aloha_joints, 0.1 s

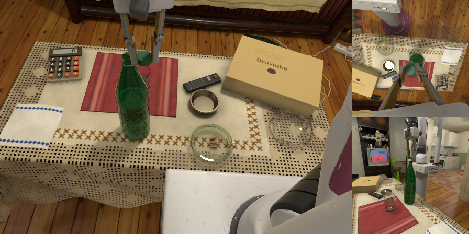R joints -38 13 113 0 53 -158, 355 262 366, 1 1 -100, -28 96 0, 31. Camera -49 209 743, 55 -4 -83, 3 -100 7
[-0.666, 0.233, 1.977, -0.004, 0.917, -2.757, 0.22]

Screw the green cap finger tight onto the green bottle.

[-0.706, 0.259, 1.940, 0.002, 0.941, -2.851, 0.00]
